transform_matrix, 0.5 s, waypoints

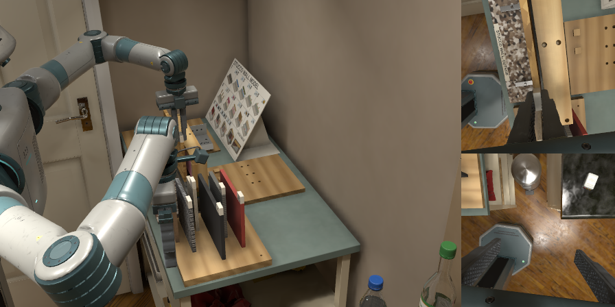R 439 -282 379, 0 0 -100, 0 -100 0, 128. L 508 402 259, 0 0 -100, 99 16 0, 12. Base. Camera 454 -1241 1146, 11 85 -51, 99 -15 -4
right matrix: 1.000 -0.001 -0.002 0.439 -0.001 -1.000 0.000 -0.282 -0.002 0.000 -1.000 0.379; gripper: 0.128
left matrix: -0.162 0.987 0.004 0.508 0.987 0.162 -0.002 0.402 -0.003 0.004 -1.000 0.259; gripper: 0.012
base: 0.000 0.000 0.000

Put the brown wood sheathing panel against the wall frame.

left matrix: -0.163 0.987 0.003 0.510 0.987 0.163 0.008 0.402 0.008 0.004 -1.000 0.249; gripper: 0.000
